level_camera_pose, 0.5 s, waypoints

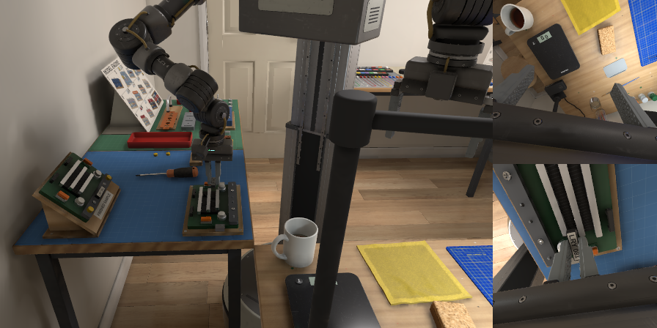R -87 523 887, 0 100 0, -100 0 0, 12. L 298 227 524, 0 100 0, 81 0 -59, 110. Camera 590, 1 47 88, 100 -2 0
R478631472500600500400500500012 L575557381500600500581500441110

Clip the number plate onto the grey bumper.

R493633459500600500400500494000 L574557381
